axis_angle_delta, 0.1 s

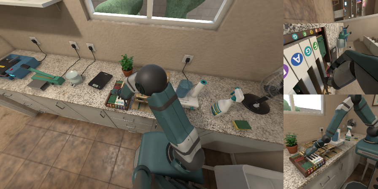R 455 468 76, 64 4 -77, -1 100 5, 7, tips 14 32 124, 16 62 126, 7 45 62. Base. Head 10 56. Camera 10 186 757, 55 10 -83, 17 -98 0

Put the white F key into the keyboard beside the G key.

position: 0.0 0.0 2.9; gripper: 1.0; thumb: 0.0 -0.2 0.0; index: 0.0 0.2 0.0; middle: 0.0 -0.1 0.3
base: 0.0 0.0 0.0
